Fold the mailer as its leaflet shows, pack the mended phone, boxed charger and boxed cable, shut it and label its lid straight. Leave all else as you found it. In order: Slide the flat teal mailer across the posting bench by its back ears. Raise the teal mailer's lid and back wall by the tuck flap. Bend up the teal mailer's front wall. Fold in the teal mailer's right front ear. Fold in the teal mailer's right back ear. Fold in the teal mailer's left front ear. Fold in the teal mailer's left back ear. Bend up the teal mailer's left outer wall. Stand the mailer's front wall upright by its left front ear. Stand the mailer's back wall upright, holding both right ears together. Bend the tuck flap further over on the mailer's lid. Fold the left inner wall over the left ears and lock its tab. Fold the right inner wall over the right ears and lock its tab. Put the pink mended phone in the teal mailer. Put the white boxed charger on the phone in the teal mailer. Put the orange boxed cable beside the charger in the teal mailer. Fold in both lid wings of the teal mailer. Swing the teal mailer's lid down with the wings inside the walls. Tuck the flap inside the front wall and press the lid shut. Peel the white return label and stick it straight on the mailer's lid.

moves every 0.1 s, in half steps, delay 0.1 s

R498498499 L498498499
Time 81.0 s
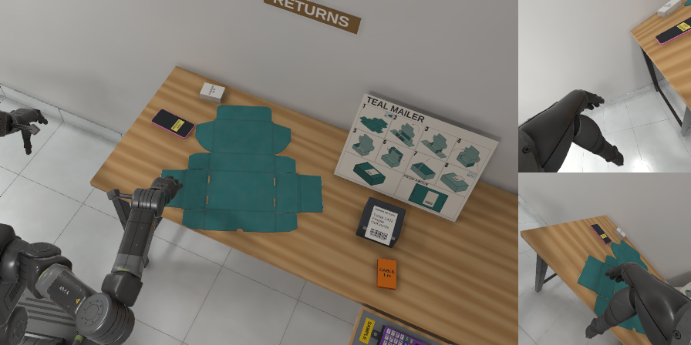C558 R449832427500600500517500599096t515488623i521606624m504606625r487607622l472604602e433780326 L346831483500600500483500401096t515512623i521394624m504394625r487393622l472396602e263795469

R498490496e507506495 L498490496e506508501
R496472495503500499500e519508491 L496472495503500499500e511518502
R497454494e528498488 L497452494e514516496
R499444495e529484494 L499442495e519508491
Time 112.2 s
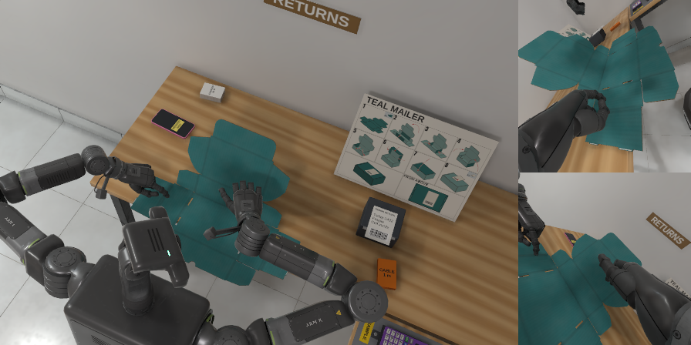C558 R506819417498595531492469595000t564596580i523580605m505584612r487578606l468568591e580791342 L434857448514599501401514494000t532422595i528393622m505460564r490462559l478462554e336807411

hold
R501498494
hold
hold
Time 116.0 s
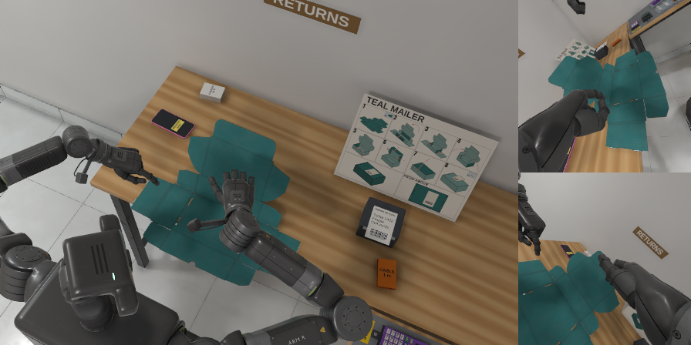C558 R500789408499595532496468595000t564596580i523580605m505584612r487578606l468568591e565778329 L429827443514599501401514499000t532422595i529390621m505460564r490462559l478462554e332789406

R503470499497500501500e489486498 L501468498497500501500e506478494
R503478499e491496499 L501478498e507486495
R501490498e492508502 Le504500498
hold
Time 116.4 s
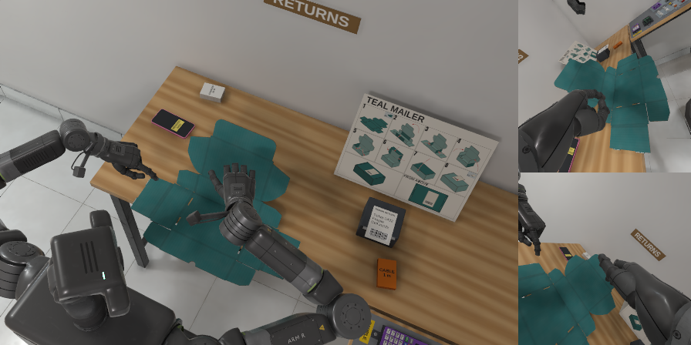C558 R500783408498595531496469595000t564596580i523580605m505584612r487578606l468568591e563775329 L429821443514599500401514498000t532422595i529390621m505460564r490462559l478462554e333785405

hold
hold
hold
hold
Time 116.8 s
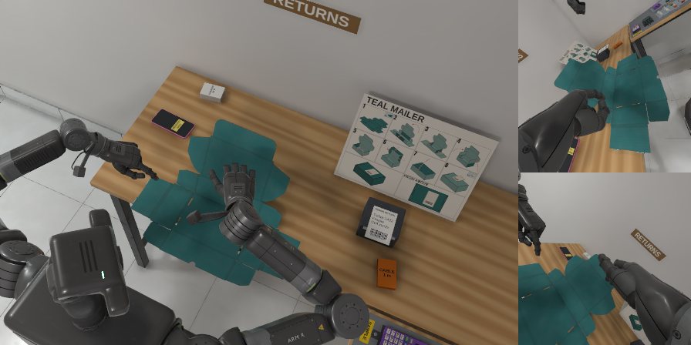C558 R500783408498595531496469595000t564596580i523580605m505584612r487578606l468568591e562776329 L429821443514599500401514498000t532422595i529390621m505460564r490462559l478462554e333785405

Rt500501499i500504502m500502500
Rt498503498i501522508m499514506r499506503l500502501
Rt496505497i502546503m499536509r498525509l498512507
Rt495506496i503550495m499554499r497546505l496530508
Rt494505497i502537487m500550487r497554491l494543499
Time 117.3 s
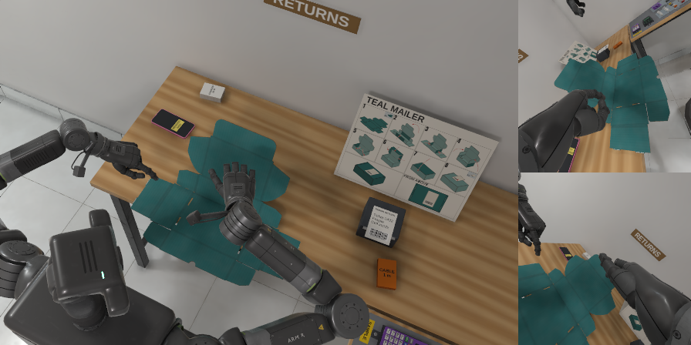C558 R500783408498595531496469595000t563598578i524603613m505599619r486587611l468572593e562776329 L429821443514599500401514498000t532422595i529390621m505460564r490462559l478462554e333785405

Rt494504498i501518489m500532483l494537491
Rm500514489r499519487
Rt499500501i501500500m500502499l499507495
Rt498495507i501490509m500465520r500488509l500498502
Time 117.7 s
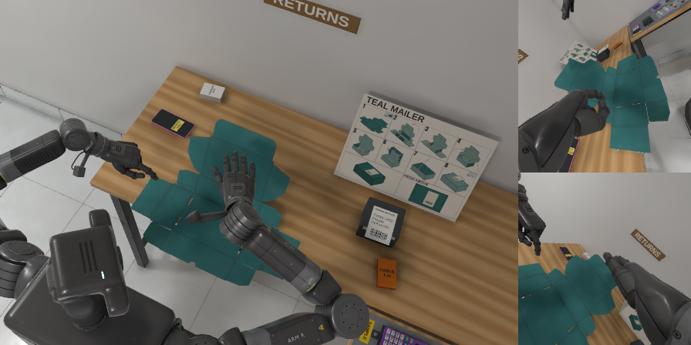C558 R500783408498595531496469595027t556603575i526641600m504651605r483640602l461617591e562776329 L429821443514599500401514498000t532422595i529390621m505460564r490462559l478462554e333785405

Rt495487513i502482515m500410512r503440521l504471514
Rt487481516i502477516m501394468r506401492l513430502
Rt478480513i502483511m501428440r507413450l516424470
Rt484488507r504454443l509450454
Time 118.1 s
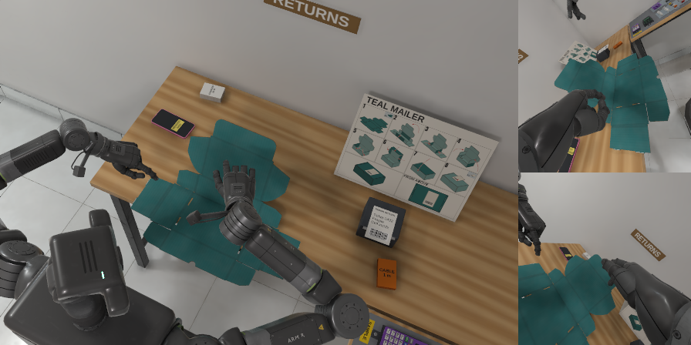C558 R500783408498595531496469595000t550592588i528624614m504564617r487582620l469587604e562776329 L429821443514599500401514498000t532422595i529390621m505460564r490462559l478462554e333785405

Rt491495502i500493504l506486463
Rt497497501i499494503m500500494l504500487
R501500498t499497500r500501494l501501495 L501498498
R503524495500498496500l500501497 L528514496500502500500
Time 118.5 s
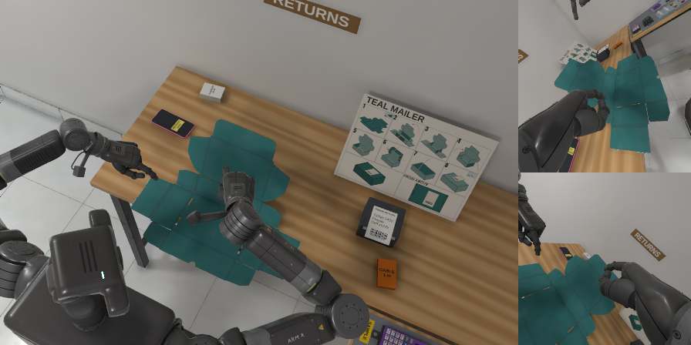C558 R500783408498595531496469595000t533581594i529612621m505540565r491536563l478537558e562776329 L429821443514599500401514498000t532422595i529390621m505460564r490462559l478462554e333785405

R507558492502494489500r500500498 L567536493501504498500
R510582492502490485500r500501499 L597552489501506498500
R511588490500490484500 L604556489501508498500
R509586489500490484500 L603556491501508498500
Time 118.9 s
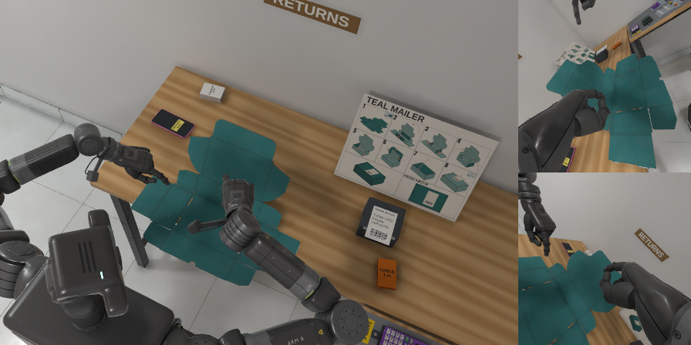C558 R501792407503595531490469595000t533578595i528610621m505540564r490537560l478538555e563781325 L439828442515599500401515501000t532422595i529390621m505460564r490462559l478462554e342792409

R507586488501490482500 L601556490502508497500
R504584486503492483500 L599556489502506497500
R498580480502492485500 L599556489501506498500
R492576474502492485500e497528470 L587562490501506498500
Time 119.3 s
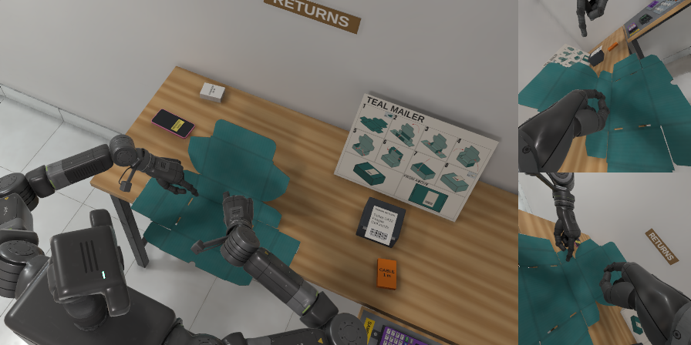C558 R503810405513594532481470594000t533578595i528610621m505540564r490538559l478538555e563789319 L460839441516599499402516506000t532422595i529390621m505460564r490462559l478462554e359802413

R489574468502492485500 L569572494501506498500
R483570462504494486500 L544582507
R476566458503494488500 L529584526
R468560451504496489500 L519562534
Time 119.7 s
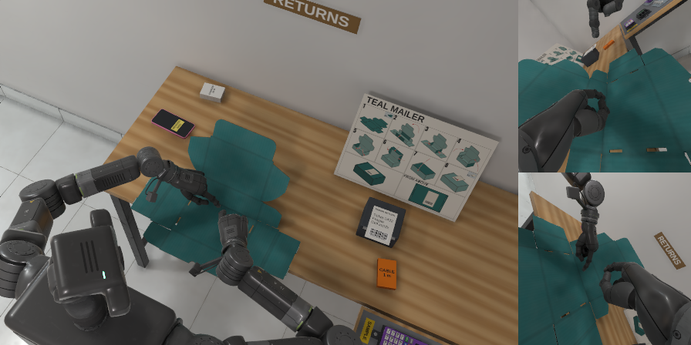C558 R502826399520592535473471592000t533578595i528610621m505540564r490538559l478538555e561795312 L475854440516599498402516510000t532422595i529390621m505460564r490462559l478462554e374809413

R464558447505496487500 L517532535
R460554442505496487500 L512506528
R459552439505496487500e477544472 L507498520
R457552438504496489500e475542471 L481496501
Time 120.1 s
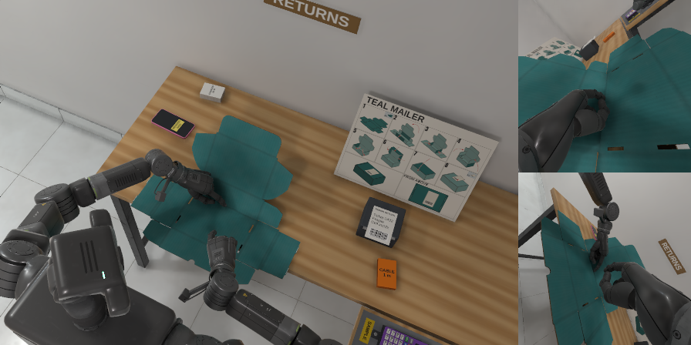C558 R495838389527588538468471590000t533578595i528610621m505540564r490538559l478538555e557805306 L479863447517599498402517510000t532422595i529390621m505460564r490462559l478462554e382812413

R457552438504496489500e472542469 L449496484501500498500
R461554445506496490500e470540468 L426500473
R464558454505498491500 L419502469500500500500
R475568467502498492500 L437508477501500503500
